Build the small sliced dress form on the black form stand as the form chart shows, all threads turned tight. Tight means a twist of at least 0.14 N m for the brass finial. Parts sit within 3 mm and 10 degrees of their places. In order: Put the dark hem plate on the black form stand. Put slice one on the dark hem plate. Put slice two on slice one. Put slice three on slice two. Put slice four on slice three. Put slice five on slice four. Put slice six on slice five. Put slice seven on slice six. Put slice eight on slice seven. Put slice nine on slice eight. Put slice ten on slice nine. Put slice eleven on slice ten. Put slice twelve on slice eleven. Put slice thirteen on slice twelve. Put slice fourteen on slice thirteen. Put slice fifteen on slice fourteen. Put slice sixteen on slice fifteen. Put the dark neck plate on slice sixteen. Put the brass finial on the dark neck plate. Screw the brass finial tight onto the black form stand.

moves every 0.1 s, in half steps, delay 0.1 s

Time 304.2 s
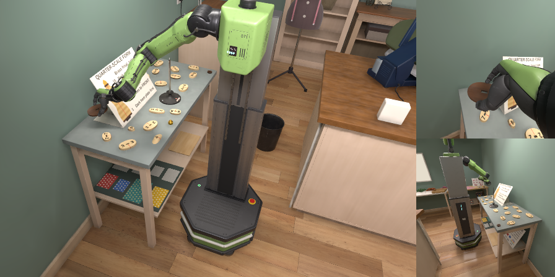C539 R392698541454589497449476583035t516513625i515581625m506545563r490543556e442655593

B444500500
B439500500
B434500500
B431500500
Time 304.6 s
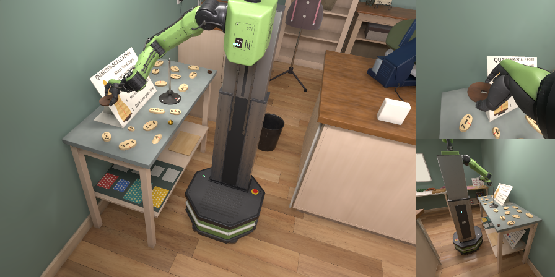C539 R400698564454589497449477583035t516513625i515581625m506545563r490543556e450655616

B427500500
B427500500
B426500500
Rt500512498 B426500499
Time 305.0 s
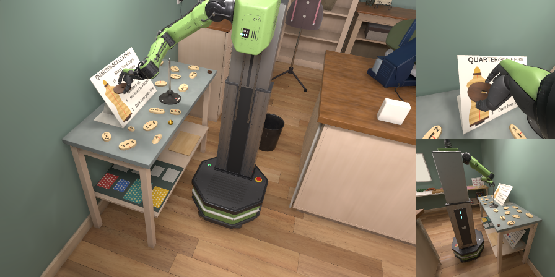C539 R410698593454589497449477583035t516513625i515581625m506545563r490543556e460655645

B427500499
B430500500
B434500500
B438500500
